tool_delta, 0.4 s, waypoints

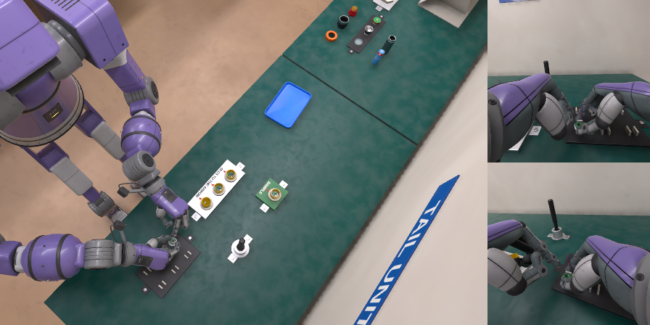R -163 1097 183, 34 77 53, 84 0 -54, 6, tips 16 32 124, 15 62 125, 7 45 64, -10 42 57. L -152 1066 205, 4 79 -61, -91 28 31, 0, tips 21 -44 81, 18 -48 125, 6 -43 75, -10 -40 66. Base. Camera 1128, 4 93 37, 100 -5 0

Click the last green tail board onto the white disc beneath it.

R499500501500500500494t500509497i501491497m500500500r500499500 L499504512500500500500t500500500i500499500m500501500r500500500 B500500500
